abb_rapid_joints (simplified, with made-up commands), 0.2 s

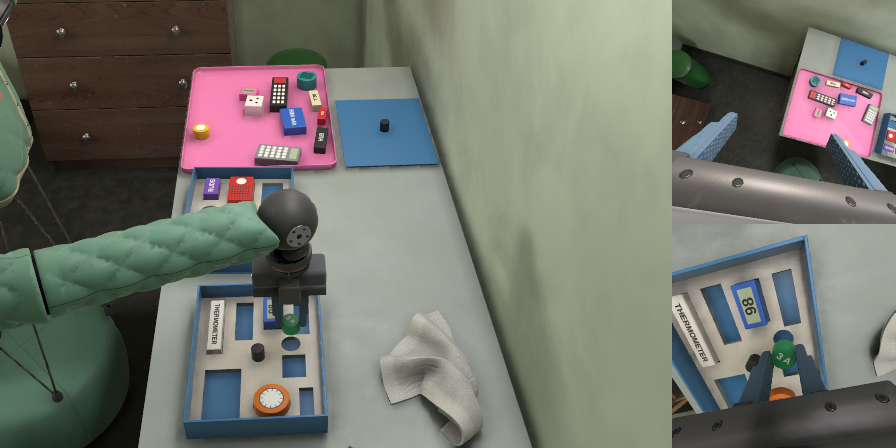R joints 118 76 -119 96 -84 88 -68, 714 -639 82, 0 0 -100, 100 -7 0, 28. L joints 137 69 -92 117 105 -103 50, 583 383 479, 43 0 -90, 0 -100 0, 110. Torso joints 545. Base. Camera 659 -1447 966, 12 75 -65, 99 -14 2
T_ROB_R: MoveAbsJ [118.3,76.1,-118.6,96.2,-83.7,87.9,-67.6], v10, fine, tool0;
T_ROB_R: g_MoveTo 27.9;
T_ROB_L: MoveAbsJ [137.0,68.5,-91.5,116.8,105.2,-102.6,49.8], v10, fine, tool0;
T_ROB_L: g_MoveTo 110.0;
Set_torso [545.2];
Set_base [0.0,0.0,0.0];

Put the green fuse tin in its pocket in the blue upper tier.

T_ROB_R: MoveAbsJ [117.3,76.2,-118.7,96.2,-84.0,86.9,-67.6], v80, fine, tool0;
T_ROB_R: g_MoveTo 0.4;
